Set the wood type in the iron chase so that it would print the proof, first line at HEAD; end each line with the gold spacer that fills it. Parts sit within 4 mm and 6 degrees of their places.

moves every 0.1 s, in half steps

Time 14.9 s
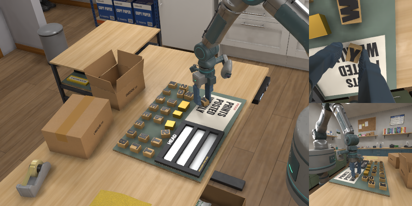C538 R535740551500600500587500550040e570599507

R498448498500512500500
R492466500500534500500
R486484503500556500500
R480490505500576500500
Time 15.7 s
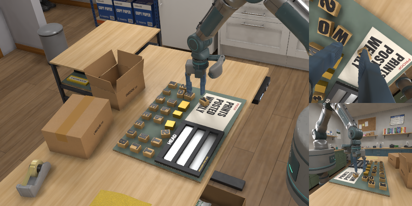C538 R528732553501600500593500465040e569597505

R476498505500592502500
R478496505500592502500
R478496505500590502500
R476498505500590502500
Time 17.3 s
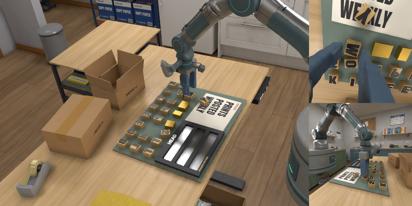C538 R513734557500600500440500420040e563607506

R502526502
R502532500
R502526500502500502500
R502520498
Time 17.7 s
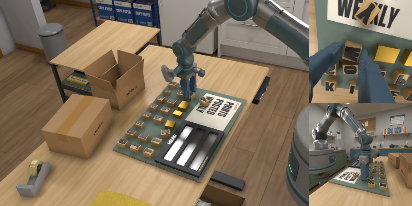C538 R513741558500600500441500420040e561611508

R502512498
R500504498
hold
hold
R502496498500500500489
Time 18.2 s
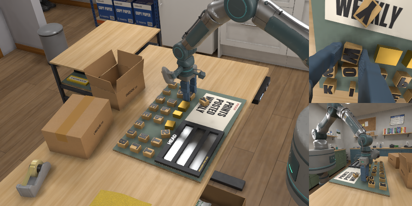C538 R513743558500600500440500420040e561612508

hold
hold
hold
R502494498
R502482498
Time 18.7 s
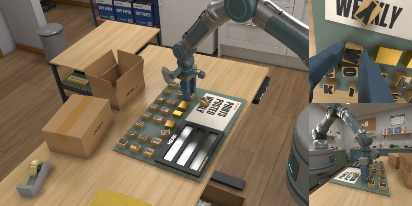C538 R513742558500600500440500420035e561612508

R502468498500500500490
R502458498
R502458498500502500500
R506468496500520500500
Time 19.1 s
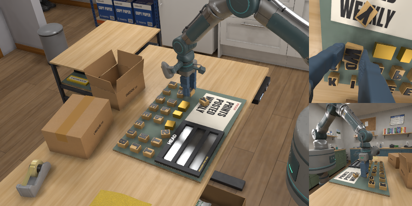C538 R513735558500600500440500420035e563607506

R508482496500542500500
R512490493500564500500
R514492493500576500500
R512496495500566500500
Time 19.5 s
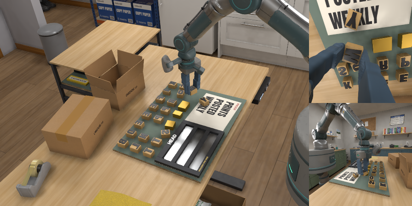C538 R515733557500600500412500452035e564604506

R510504495500548500500
R506516496500526500500
R504524498
R502530498
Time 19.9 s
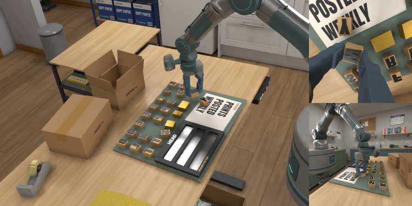C538 R516736557500600500404500473035e563606507

R502532498
R502526498
R502514498502502500500
hold
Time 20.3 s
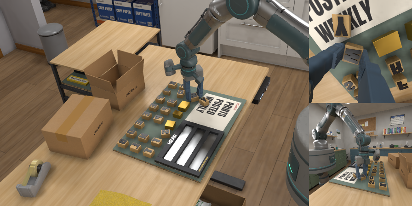C538 R516742557500600500404500474035e562610508

hold
hold
R502498498500500500510
R500498498500500500505
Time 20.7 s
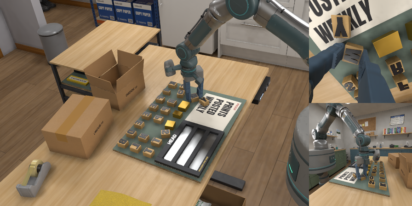C538 R516743557500600501403501474037e562610508

hold
hold
hold
hold
R502494498
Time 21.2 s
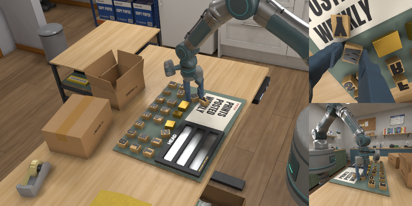C538 R516743557500600500403501474040e562610508

R500490498
R500474498
R500450498
R502446498500486502500
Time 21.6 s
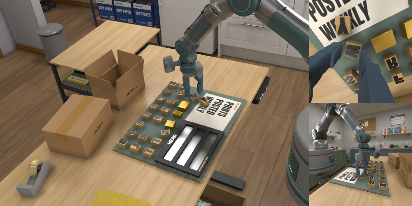C538 R516736557500600501404500473040e563607507

R506468498500464500500
R508490500500442500500
R510496501500422500500
R512494501500412500500
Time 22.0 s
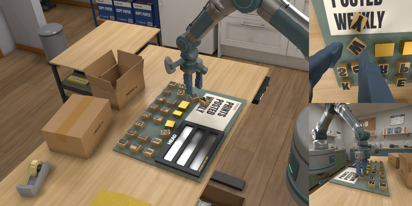C538 R517734557500600501427500432040e565604506

R512494499500408498500
R510496499500406498500
R510498499500406500500
R512498499500408500500
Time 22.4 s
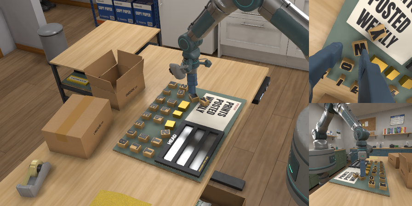C538 R520734558500600500487500401040e566603506

R512496499500408500500
R512496499500406500500
R512496499500406500500
R512498501502408500500
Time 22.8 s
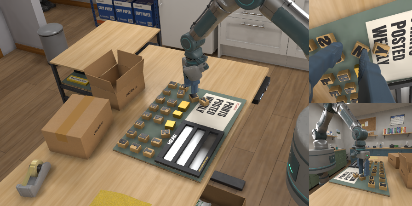C538 R522733558500600500553500415040e567602507

R512498501502408498500
R512498499500406498500
R510496499500406500500
R510498501500408500500
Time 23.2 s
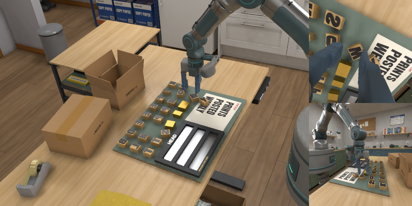C538 R524733558500600500595500468040e568602507

R512500501502408500500
R510502499502416500500
R508500500500434498500
R506498498500460498500
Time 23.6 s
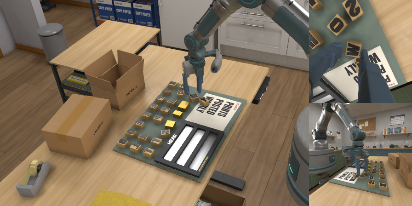C538 R525734559500600500597500523040e569602508

R504498498500484500500
hold
hold
R502512498
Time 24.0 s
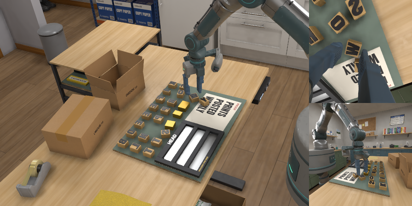C538 R526734559500600500597500526040e569602508

R502526498
R502530498
R502524500502498500500
R502518498
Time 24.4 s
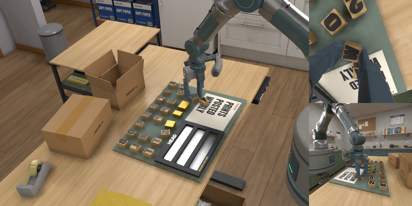C538 R526741559500600500596500527040e567606510

R500512498
hold
hold
hold
R502496498500500500489
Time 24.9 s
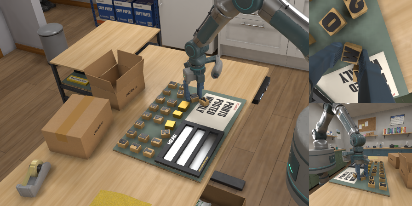C538 R526742559500600500596500527040e567607510

hold
R502498498
hold
R502490498
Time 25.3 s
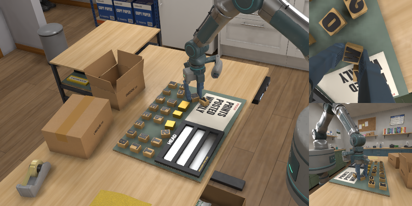C538 R526742559500600500596500527035e567607510

R502476498
R502462498500500500490
R502456496
R503460484500506500500
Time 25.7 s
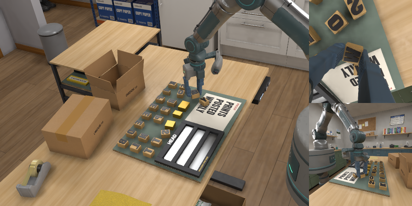C538 R526736559500600500596500527035e568603508

R508472460500514500500
R512482431500522500500
R517486409500528500500
R519488399500532500500
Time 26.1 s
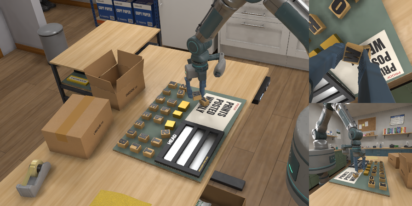C538 R528732546500600501599500512035e569594502

R520494395498534500500
R520496395498536500500
R520498395498536500500
R518498395498534500500
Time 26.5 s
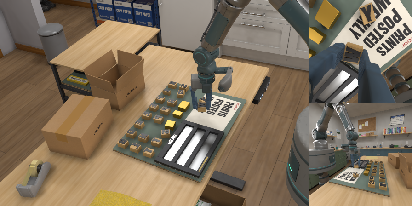C538 R532732524500600501599500486035e568585491

R518498395498534500500
R520498395498534500500
R520500395498534500500
R517504407498530500500
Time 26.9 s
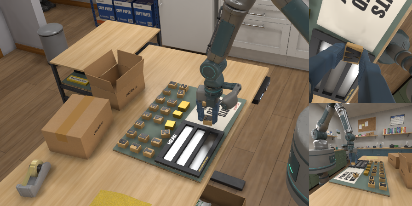C538 R535732502500600501592500461035e566580481

R514510427498524500500
R510510453498516500500
R505504478
hold
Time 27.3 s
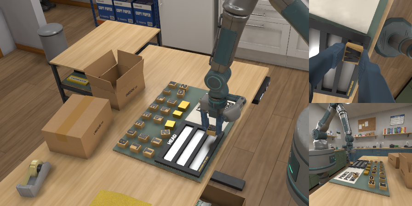C538 R537734491500600500587500450035e564580476

R502498500
hold
hold
R500510498
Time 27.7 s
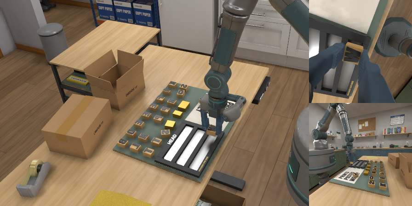C538 R537734491500600500587500450035e564580476

R500524498
R500526498
R500520498
hold
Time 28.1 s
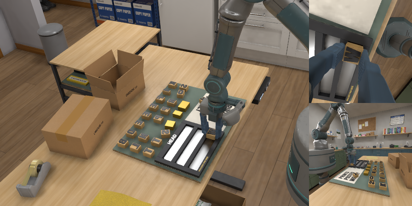C538 R537739491500600500587500450035e560584478

R502502498
hold
hold
R504500502
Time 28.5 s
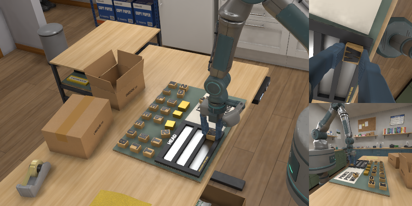C538 R537740491500600500587500450035e560584478

R506502504
R504504502
R504504500
hold
R504506500
hold
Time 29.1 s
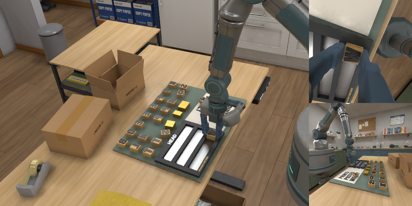C538 R537740492500600500587500450035e560585478

hold
R504506500500502500510
R504506500500502500505
hold
hold
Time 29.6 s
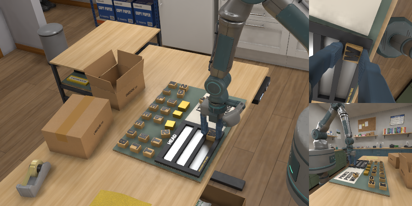C538 R537740492500600500586500450040e560585478

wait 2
R504504500
R506502498
R506490498
R506466498
R494456506
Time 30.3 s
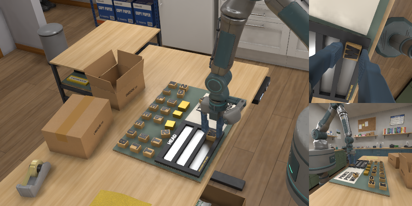C538 R538736492500600500586500450040e562582477

R475468521
R452484541
R433490556500498500500
R425492564
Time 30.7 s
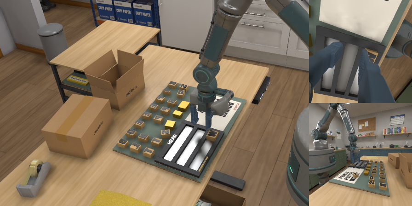C538 R526733502500600500587500450040e563582479

R423494566
R425496564
R425496564
R423496564
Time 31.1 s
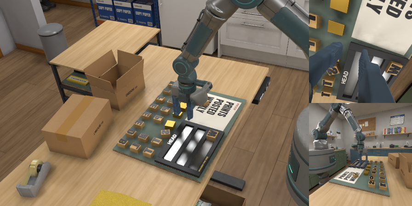C538 R510732516501600499587499450040e558590484

R423496564
R423496564
R423496564
R423498564
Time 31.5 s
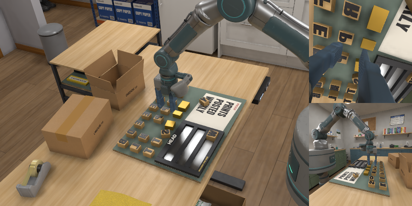C538 R493732530501600499587499450040e552602490

R425500564
R433504558
R448510543
R467510526
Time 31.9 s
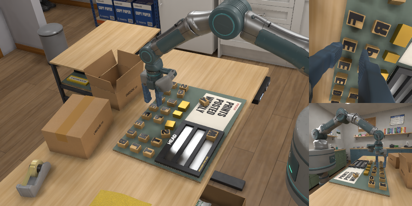C538 R480734542501600499587499450040e547619495

hold
hold
R502496498502498502500
hold
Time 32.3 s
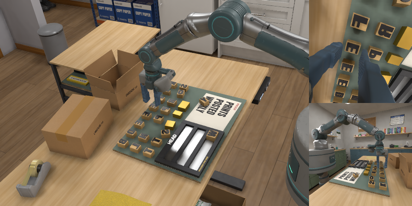C538 R479734543500600500587500451040e547621496

hold
R500510498500502500500
R500524498
R500528498500502500500
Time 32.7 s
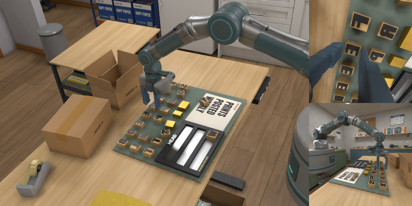C538 R479738543500600500587500450040e546623496

R500522498
R502514498
R504512498
hold
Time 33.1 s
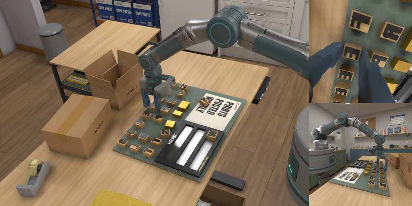C538 R479742543500600500587500450040e545626497

hold
hold
hold
R502496498500500500489
hold
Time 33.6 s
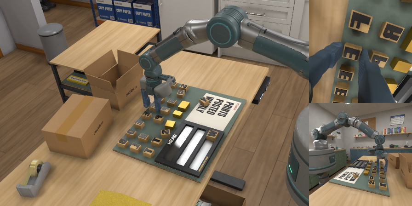C538 R479742543500600500587500450039e545627497

hold
hold
R502492498
R502470498
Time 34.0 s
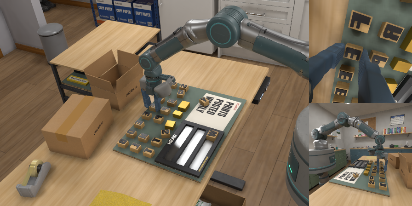C538 R479741543500600500587500450035e545626497

R504446494500500500490
R519448477
R536466458
R555482439
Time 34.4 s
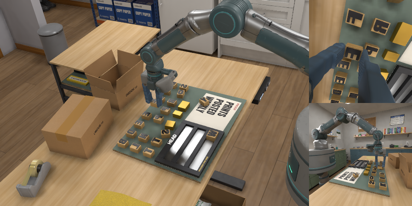C538 R481733540500600500587500450035e548615494

R568488426500500500500
R574492420
R572494420
R572498420
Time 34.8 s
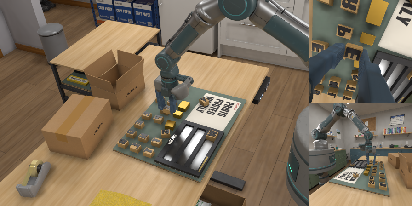C538 R497732523499600501587501450035e553598487

R572500420
R572498420
R572498420
R574498420
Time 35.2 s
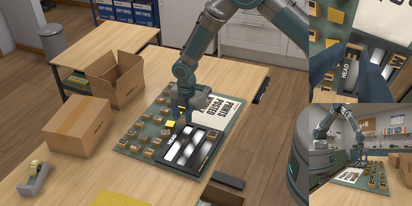C538 R512732506499600501587501450035e558588480

R574498420
R572500422
R568502424
R557508437
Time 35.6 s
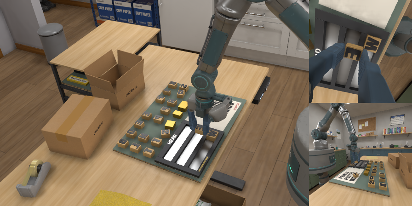C538 R527732489499600501587501450035e561581472

R542512454
R523508477
hold
hold
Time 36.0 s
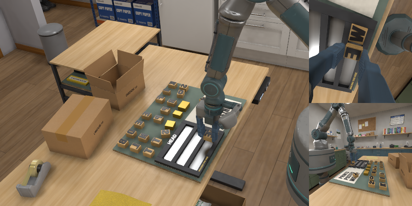C538 R532734483500600500587500450035e561580470

hold
R502508498
R502518498
R502522498
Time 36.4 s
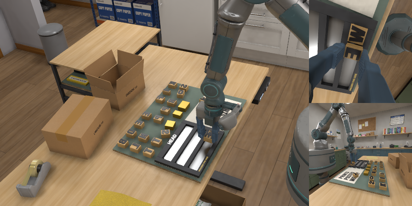C538 R532736483500600500587500450035e559582471

R500518500
R502512502
R506508504
R506502504
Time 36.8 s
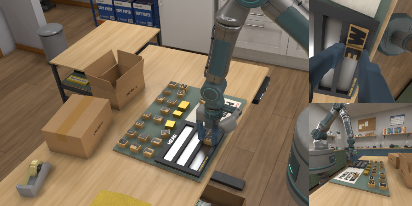C538 R532740484500600500587500450035e557584472

hold
hold
R502498500500500500510
R502498500500500500505
hold
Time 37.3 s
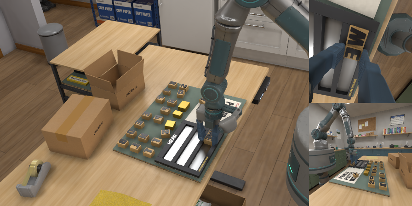C538 R533740484500600500587500450035e557584472

hold
R502496500
R504494498
R504484496
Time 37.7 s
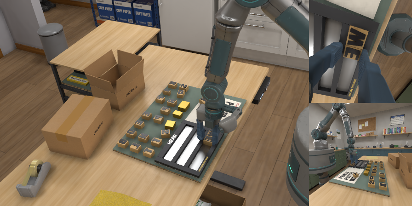C538 R533740484500600500587500450040e557584472

R504468496
R492462504
R473472521
R450486539
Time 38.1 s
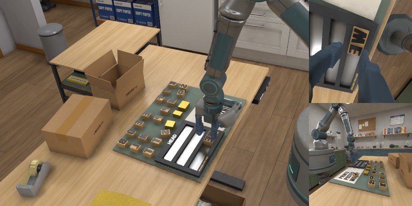C538 R531734486500600500587500450040e561580471

R431490550
R421492556
R419494558
R421496558
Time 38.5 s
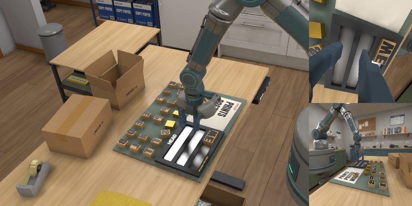C538 R514732498500600500587499450040e557586476

R421496558
R419496558
R419496558
R419498558
